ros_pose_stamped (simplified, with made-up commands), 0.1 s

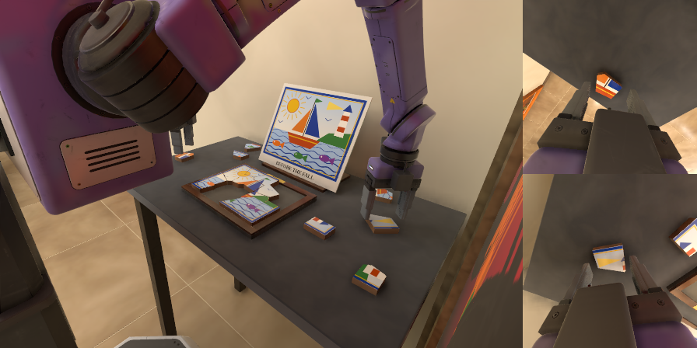R 496 -378 835, 0 0 -100, -71 71 0, 70. L 398 246 849, 0 0 -100, -86 -52 0, 69. Base. Camera -75 -531 1179, 66 60 -44, 68 -73 2
right_pose: {position: {x: 0.4962, y: -0.3776, z: 0.8347}, orientation: {x: -0.383, y: 0.924, z: 0.001, w: 0.001}}
right_gripper: {position: 0.0696}
left_pose: {position: {x: 0.3981, y: 0.2456, z: 0.8492}, orientation: {x: 0.871, y: -0.492, z: 0.002, w: 0.000}}
left_gripper: {position: 0.0687}
base: {forward: 0.0000, left: 0.0000, turn_left: 0.000}

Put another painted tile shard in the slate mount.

right_pose: {position: {x: 0.4963, y: -0.3776, z: 0.8235}, orientation: {x: -0.383, y: 0.924, z: 0.001, w: 0.001}}
left_pose: {position: {x: 0.3968, y: 0.2503, z: 0.8462}, orientation: {x: 0.877, y: -0.480, z: -0.001, w: -0.001}}
base: {forward: 0.0002, left: 0.0000, turn_left: 0.000}
